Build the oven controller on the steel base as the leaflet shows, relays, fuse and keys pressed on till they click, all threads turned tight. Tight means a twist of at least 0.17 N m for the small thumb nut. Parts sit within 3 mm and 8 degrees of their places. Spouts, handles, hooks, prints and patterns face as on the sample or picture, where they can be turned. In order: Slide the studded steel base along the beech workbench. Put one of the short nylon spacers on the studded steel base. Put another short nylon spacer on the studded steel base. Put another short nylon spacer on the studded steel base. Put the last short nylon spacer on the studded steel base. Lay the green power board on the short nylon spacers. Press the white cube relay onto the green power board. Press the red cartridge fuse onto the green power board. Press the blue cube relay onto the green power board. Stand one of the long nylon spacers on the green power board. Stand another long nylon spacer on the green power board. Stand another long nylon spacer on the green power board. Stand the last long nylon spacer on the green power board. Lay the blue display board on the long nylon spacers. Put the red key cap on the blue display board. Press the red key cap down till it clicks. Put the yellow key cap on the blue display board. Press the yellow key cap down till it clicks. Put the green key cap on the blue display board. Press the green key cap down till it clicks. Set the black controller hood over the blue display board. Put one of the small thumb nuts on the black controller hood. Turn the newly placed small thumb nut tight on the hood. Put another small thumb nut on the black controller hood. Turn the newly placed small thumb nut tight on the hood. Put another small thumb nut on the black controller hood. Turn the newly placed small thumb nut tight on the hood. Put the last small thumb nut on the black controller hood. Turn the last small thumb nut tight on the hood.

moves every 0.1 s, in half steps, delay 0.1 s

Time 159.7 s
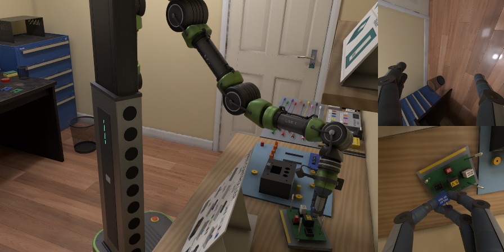C524 R602663464501599512541489590000t500488643i512518646m488493640e549600534 L395702778518574565475567431126t500575645i512426647m488426647e428632680

R498550501e498554501 L497554500e500554500
R498548501e498554501 L498550501e500554500
R498538501e498554501 L498540501e502552499
L498524501
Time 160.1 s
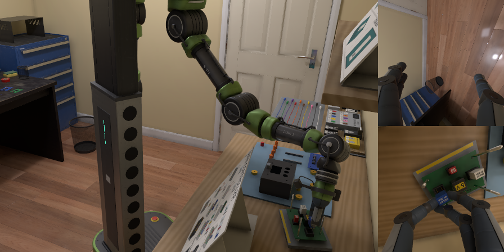C524 R602671464501599512541489590000t500488643i512518646m488493640e549610535 L394710778518574565475567431126t500575645i512426647m488426647e428641679

hold
hold
R496500501
hold
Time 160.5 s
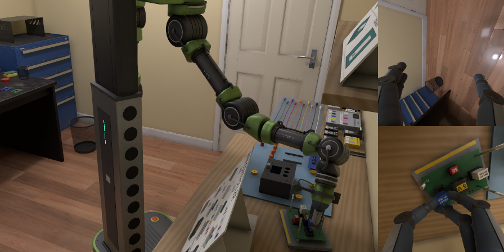C524 R602672464501599512541489591000t500488643i512518646m488493640e549611534 L394711778518574565475567431126t500575645i512426647m488426647e428643679

hold
R497504500505502506500
R496510498509504511500
R497512497511504512500
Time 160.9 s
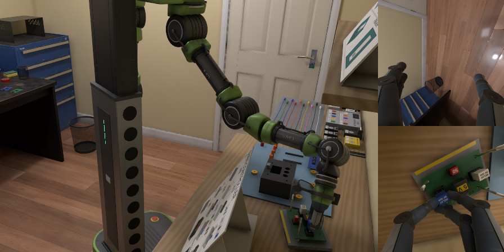C524 R602673464498599514542488590000t500488643i512518646m488492640e550609533 L394711778518574565475567431126t500575645i512426647m488426647e428643679

R496514498508504509500
R497514500
R497514503i500464478m500489492
R497516503
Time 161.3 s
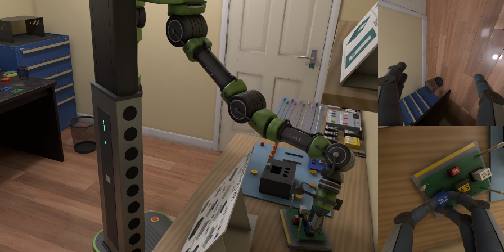C524 R602675463494598518544486589000t500488643i512518645m488492640e553603530 L394711778518574565475567431126t500575645i512426647m488426647e428643679

R497520503
hold
R497518503
hold
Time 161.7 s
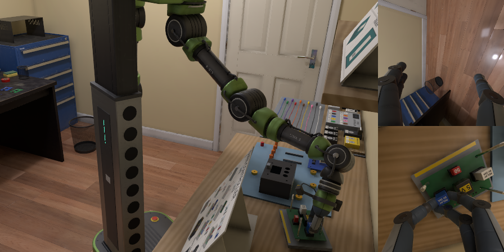C524 R602675463495598518544487589000t500488643i512518644m488492640e554602529 L394712778518574565475567430126t500575645i512426647m488426647e428643679

Ri500465480m500489492
hold
R497516503502500499500
R497518505502500496500
R495520507502500493500
R494526508500500494500i500465481m500488491
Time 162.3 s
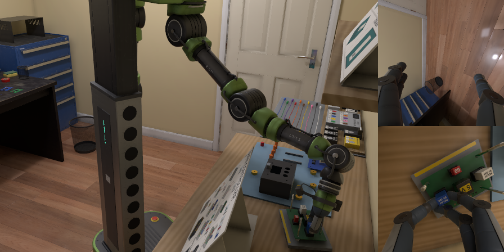C524 R602676463496598518544486589000t500488643i512518644m488492640e553603530 L394712778518574565475567430126t500575645i512426647m488426647e428643679

R495528507
R495530507t500530481i500471489m500490493
hold
hold
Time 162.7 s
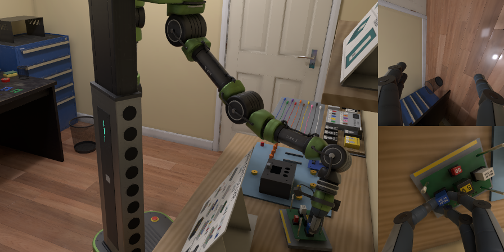C524 R602676463498598517544485589000t500489642i512519645m488492639e552605530 L394712778518574565475567430126t500575645i512426647m488426647e428643679

Rt500527484i500468486
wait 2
R498514504
R497510503t500521489i500475491m500492495
R496506501t500507497i500491498m500497499
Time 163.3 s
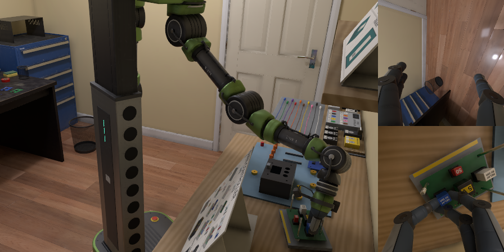C524 R601677463498598518544485589000t500490642i512520646m488492639e552605530 L394712778518574565475567430126t500575645i512426647m488426647e428643679

R497504500t500499500i500501500m500501500
R497502500t500498500i500502500m500502500
Rt500497500i500502500m500503500
Rt500497500i500503500m500505501
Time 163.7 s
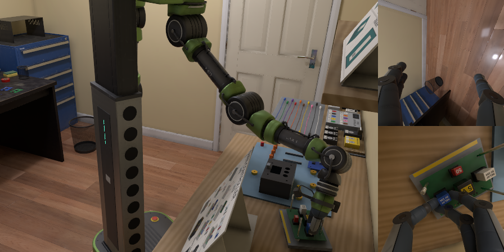C524 R602677463498598518544485589004t500487642i512523647m488493639e552605530 L394711778518574565475567431126t500575645i512426647m488426647e428643679

Rt500494502i500505500m500519505
Rt500493503i500504500m500524506
Rt500494503i500501500m500523506
Rt500495501i500499500m500514503
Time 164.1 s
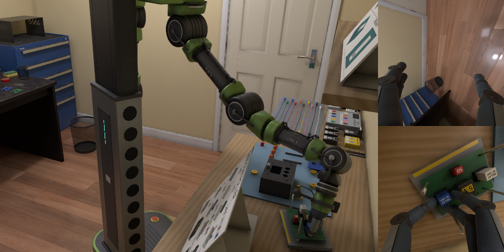C524 R601677463498598518544485589021t500481644i512527647m488512644e551605530 L394711778518574565475567431126t500575645i512426647m488426647e428643679

Rt500497501i500498500
hold
R497496503i500497500
Ri500497500
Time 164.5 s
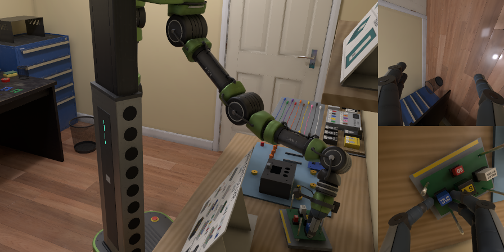C524 R601677463498598518544485589029t500477646i512525646m488521646e551605530 L394711778518574565475567431126t500575645i512426647m488426647e428643679

Ri500497500
hold
hold
R497482500
R497464503
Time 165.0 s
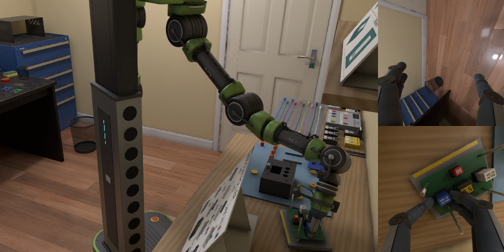C524 R601677463498598518544485589028t500477646i512523647m488522646e551606531 L394711778518574565475567431126t500575645i512426647m488426647e428643679

R496440511499498498500
R499428523499496498500t500504500i500496500m500496500
R499428544499494498500t500505498i500497499m500497499
R501436565499490498500t500516494i500488496m500488496
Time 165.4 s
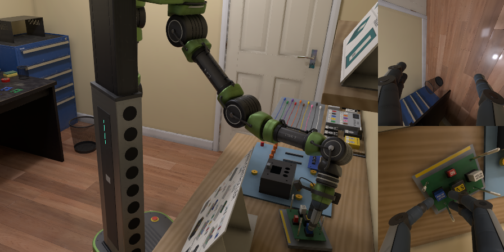C524 R601667465498599517542485589024t500479646i512521647m488520646e549611534 L394711778518574565475567431126t500575645i512426647m488426647e428643679

R503458591499486498500t500504498i500497499m500497499
R506476609499482498500t500511496i500491497m500492497 L498500501
R506492625499480498500t500493503i500504502m500504502
R504500632497480497500
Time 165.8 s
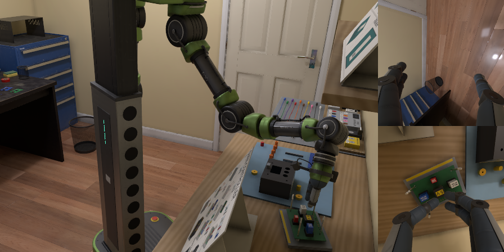C524 R602660481498599515534486593006t500490641i512513644m488513644e545622546 L394711778518574565475567431126t500575645i512426647m488426647e428643679

R502504636497478497500t500491504m500505503
R502504636497478497500i500502501
R505504636497478497500
R505504636497478497500
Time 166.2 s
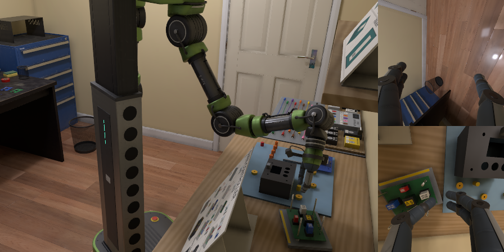C524 R603661504498599513522488597020t500481646i512518646m488518647e539631560 L394711778518574565475567431126t500575645i512426647m488426647e428643679

R505506636497478497500
R504504635497478497500
R504504635499480496500
R504504635499480496500
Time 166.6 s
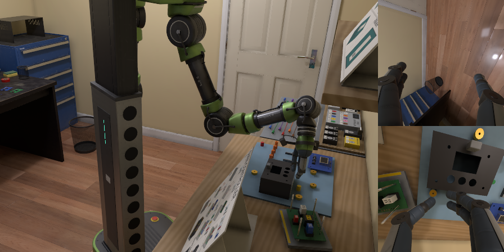C524 R605662528498600510509490599020t500481646i512518646m488518647e532637572 L394711778518574565475567430126t500575645i512426647m488426647e428643679

R507504635499478496500
R507504635499478496500
R506504634499478496500
R504504635499478496500
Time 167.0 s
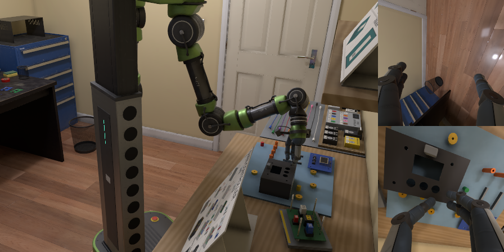C524 R606662552500600508496492600020t500481646i512518646m488518647e527639581 L394711778518574565475567430126t500575645i512426647m488426647e428643679

R504506635499478496500
R504506635499478496500
R506506634500480494500
R506504634500480494500
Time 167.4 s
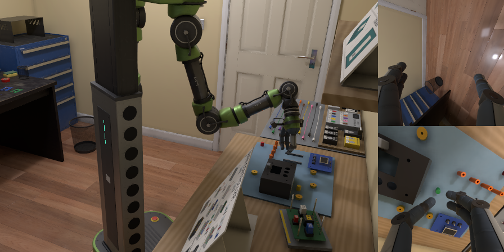C524 R607664575501600506482494598020t500481646i512518646m488518647e524640587 L394711778518574565475567430126t500575645i512426647m488426647e428643679

R506504634500478494500
R506504634500478494500
R506504634500478494500
R504508629502480496500
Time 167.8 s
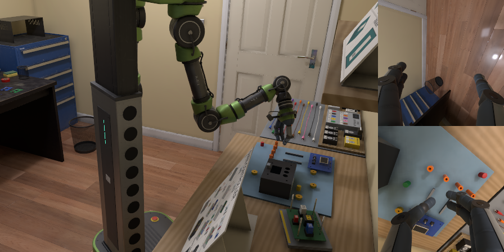C524 R608665599504600506470495595020t500481646i512518646m488518647e524640592 L394711778518574565475567430126t500575645i512426647m488426647e428643679

R504524608500482497500
R503540582500486497500
R501548547
R499542523
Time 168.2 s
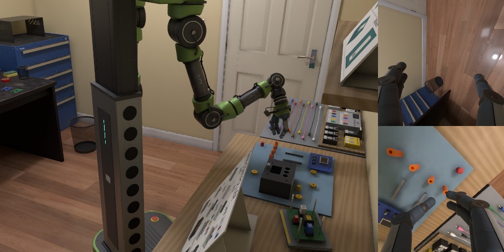C524 R609669617505600506460497592020t500481646i512518646m488518647e524639597 L394712778518574565475567430126t500575645i512426647m488426647e428643679

R498528504
hold
hold
R499500498
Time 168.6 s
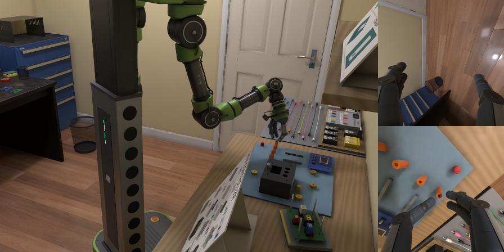C524 R609674619506600506460496591020t500481646i512518646m488518647e523640596 L394711778518574565475567430126t500575645i512426647m488426647e428643679

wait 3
R500500497
hold
hold
R503516495
R506532495
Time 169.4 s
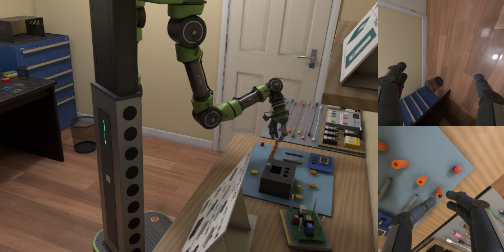C524 R609674619506600506460496591020t500481646i512518646m488518647e523640596 L394711778518574565475567430126t500575645i512426647m488426647e428643679

R506540495503498500500
R503534497
R500522497
R499510498500500500500
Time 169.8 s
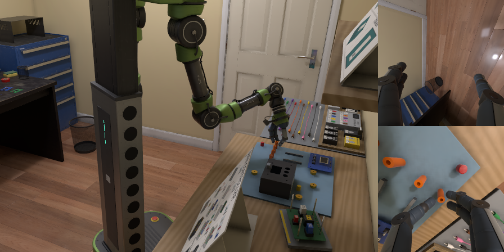C524 R610680618505600507459495591020t500481646i512518646m488518647e523640596 L394711778518574565475567430126t500575645i512426647m488426647e428643679

hold
Rt500505500i500496500m500495500
Rt500506500i500495500
Rt500506500m500494500
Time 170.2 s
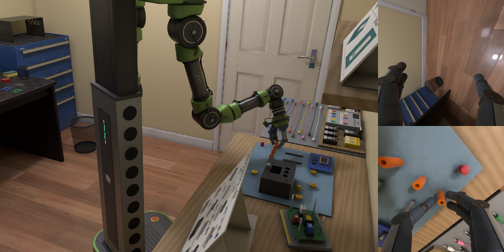C524 R610681618505600507459496591016t500483646i512516646m488516647e523640596 L394711778518574565475567430126t500575645i512426647m488426647e428643679

Rt500506500i500495500m500494500
Rt500506500i500495500m500494500
Rt500501500i500499500m500494500
Ri500500499m500494499
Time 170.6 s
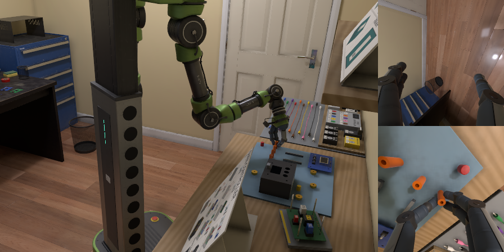C524 R610681618505600507459496591005t500489646i512513647m488509647e523640596 L394711778518574565475567430126t500575645i512426647m488426647e428643679

Rt500505498i500496499m500498499
Rt500508497i500494498m500498498
hold
Ri500493498
